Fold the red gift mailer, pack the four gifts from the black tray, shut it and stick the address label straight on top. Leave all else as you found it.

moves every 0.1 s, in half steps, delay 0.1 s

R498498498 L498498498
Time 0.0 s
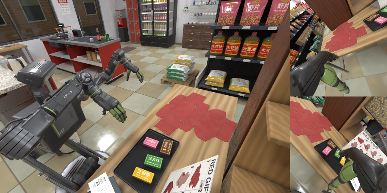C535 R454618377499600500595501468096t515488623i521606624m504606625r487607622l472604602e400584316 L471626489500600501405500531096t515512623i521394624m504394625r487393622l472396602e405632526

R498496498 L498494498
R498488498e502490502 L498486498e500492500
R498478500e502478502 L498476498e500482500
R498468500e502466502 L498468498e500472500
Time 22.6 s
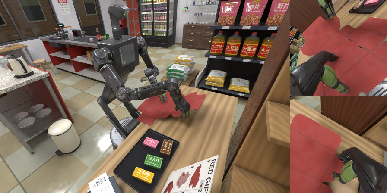C535 R545650417487593534579530446041t515519624i521576625m504574625r488575622l472577609e460619426 L515671483495600503429495570096t516512623i521394624m503394624r487393622l472396602e511649569

R433424543503502492500 Lm501499502
R427436548505502493500i500497500
R420448551507502495500i500496500e452514483
R416460555506500497500e438498467 Lm501499502
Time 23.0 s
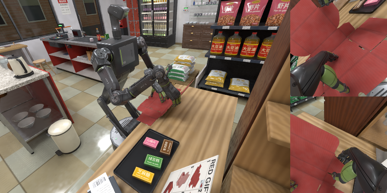C535 R531633426495593536580525445041t515519624i521576626m504575625r488575622l472577609e450624423 L515671484496600502429496570096t516512623i521394624m503394625r487393622l472396602e511649570

R411474558506500497500e425486457
R411490560508500497500i500497499e415482456
R411506560508500497500e414490468 Lm502499501
R411520560508502497500e417508490
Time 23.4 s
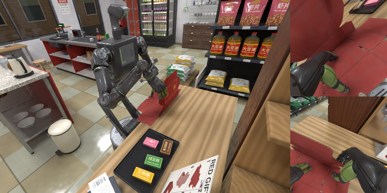C535 R512627439499592540580525445040t515519624i521574626m504575625r488575622l472577609e434622415 L515671484497600502429496570096t516512623i521394624m503394625r487393622l472396602e511649570

R415534559e416522508 Lm502499501
R424540552506500499500i500501500e417522517
R451530534
Lm502498501
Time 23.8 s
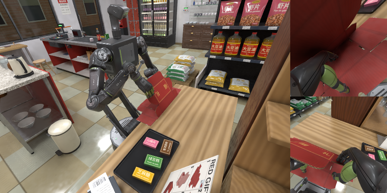C535 R493634452502590544580525445040t515519624i521572625m504576625r488575622l472577609e415625415 L515671484497600502428496570096t516512623i521394624m504394625r487393622l472396602e511648570

R529484482502500500500i500501500m499498500
R565462457504500499500m499497500
R584460445506502497500
R589470442505502497500m500499500 Lm502500501
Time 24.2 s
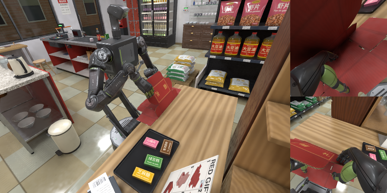C535 R497631449502589545580526446040t515519624i521574625m504574625r488575622l472577609e418624414 L515671484497600502428496570096t516512623i521394624m504393625r487393622l472396602e511649570

R589486440505502497500
R585500437505502497500m501500500
R560522432503500494500 Lm502499501
R533542426503498490500
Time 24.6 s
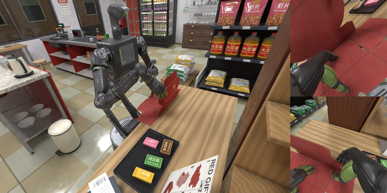C535 R517628436505587549580526446039t515519624i521574625m504574625r488575622l472577609e432621414 L515671484497600502428496570096t516512623i521394624m504394625r487393622l472396602e511649570

R502562428505498491500
R481574437506498489500m500501500 Lm502498501
R478586455504498488500
R485594474504498488500
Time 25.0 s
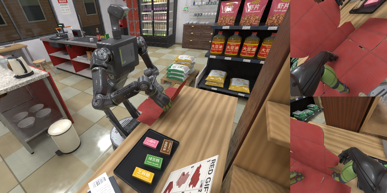C535 R519640421509584553583523449040t515519624i521574625m504574625r488575622l472577609e424624415 L515671484497600502428496570096t516512623i521394624m504394625r487393622l472396602e511649570

R496592501506498489500
R503582523505498491500
R505550523503498494500
R504516513
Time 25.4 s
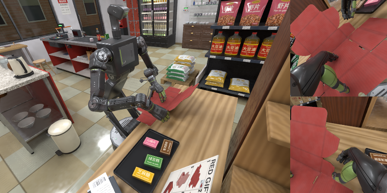C535 R517660420515581557586518452040t515519624i521574625m504575625r488575622l472577609e417631421 L515671484497600502428496570096t516512623i521394624m504394625r487393622l472396602e511649570

hold
R502498502
hold
hold
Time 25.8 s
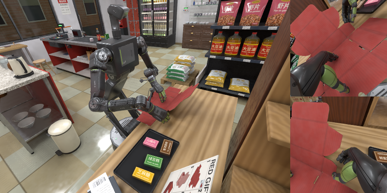C535 R518662422516581557586518452040t515519624i521574625m504575625r488575622l472577609e416633422 L515671484497600502428496570096t516512623i521394624m504394625r487393622l472396602e511649570

Lm502498500
hold
R502500498
Lm502498501
R502500500 L498514502
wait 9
Lm502499502
hold
hold
hold
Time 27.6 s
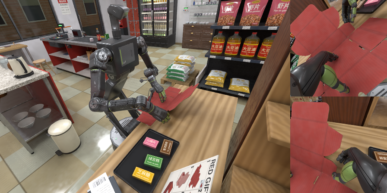C535 R518662421516581557586518452040t515519624i521574625m504575625r488575622l472577609e417633422 L515671484497600502428496570096t516512623i521394624m504394626r487393622l472396602e511649570

hold
Lm502498500
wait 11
R485502520502500498500 Lm502499501
R466504540
R453502544
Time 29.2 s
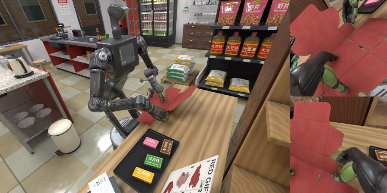C535 R516662424516580558586517452040t515519624i521574625m504575625r488575622l472577609e415633422 L515671484497600502428496570096t516512623i521394624m504394625r487393622l472396602e511649570

R448498541500502498500
R448502543497508494500
R455508550493514489500i500498500
R474500559492518485500
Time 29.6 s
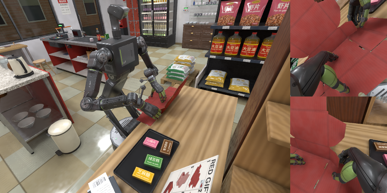C535 R505663434522581555584513448041t515519624i521576625m504575625r488575622l472577609e401634426 L515671484497600502428496570096t516512623i521394624m504394625r487393622l472396602e511649570

R497488562492520487500i500497500
R524482558495520491500
R544482549498516498500i500497500
R557490538500512500500
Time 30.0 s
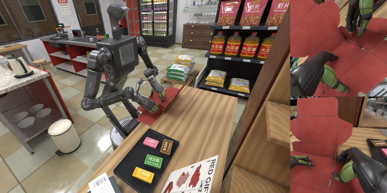C535 R506661446536581547576503435040t515519624i521574625m504575625r488575622l472577609e395641438 L515671484497600502428496570096t516512623i521394624m504393625r487393622l472396602e511649570

R563502529500512500500
R562518521500512500500
R557526514500508500500
R536520505500504500500
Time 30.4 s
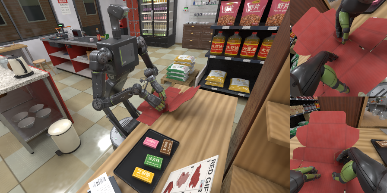C535 R519663452540581543570503429039t515519624i521572625m504575625r488575622l472577609e409648447 L515671484497600502428496570096t516512623i521394624m504393625r487393622l472396602e511649570

R514508500i500501500
Ri500502500 Lm501500501
R492500497 Lm501501501
R459496488
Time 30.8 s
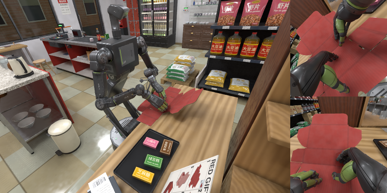C535 R522664452541581543569503428040t515519624i521574625m504574625r488575622l472577609e413650449 L515671484497600502428496570096t516512623i521394624m504392625r487393622l472396602e511649570

R426492480498500500500 L498512502503504505500
R422488491489492492500 L498498502505526505500m501502501
R432486513478484487500 L500484502506554503500
R442488526472482484500 L518480499504572501500
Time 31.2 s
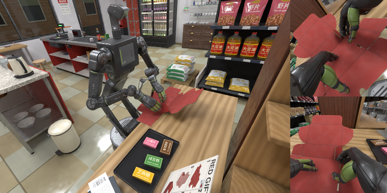C535 R508663450542582539572496431040t515519624i521574625m504575625r488575622l472577609e399647447 L514670484496600504439494579096t516512623i521394624m505393626r487393622l472396602e513648571

R445488533472482484500 L537484495504580501500m499500499
R447488535472480484500 L547492494502584498500
R445486535472480482500 L551498493500584498500
R443488534472482482500 L552502491502584498500
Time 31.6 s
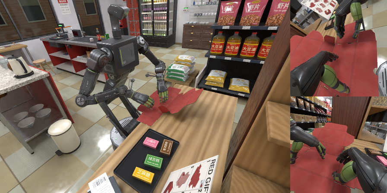C535 R496660456548583528579473446040t515519624i521574625m504575625r488575622l472577609e380640449 L523667483500600508495492600096t516512623i521394624m504394625r487393622l472396602e529637574

R445490535474482484500 L546506492502580500500
R446496539474480484500 L527520496500560500500
R450504543472480482500 L510530499498536500500
R455514546472482482500 L500522502498518500500
